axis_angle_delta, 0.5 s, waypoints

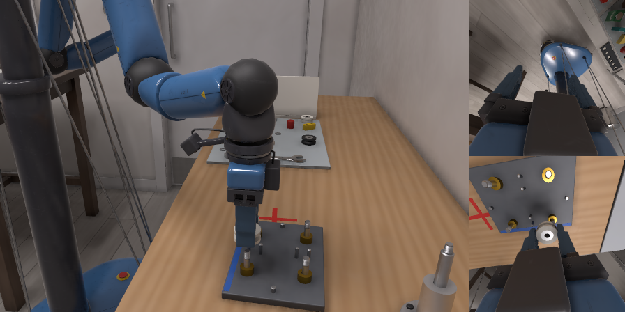R 146 -692 82, 0 1 -100, -57 -82 -1, 41. L 276 250 87, 0 0 -100, 0 -100 0, 94. Base. Camera -118 -1153 427, 43 82 -38, 89 -47 0

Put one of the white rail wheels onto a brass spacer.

right position: -0.6 -1.3 -0.6; rotation: -0.89 0.46 -0.06 0.4; gripper: 3.1
left position: 0.0 0.0 0.0
base: 0.0 0.0 0.0
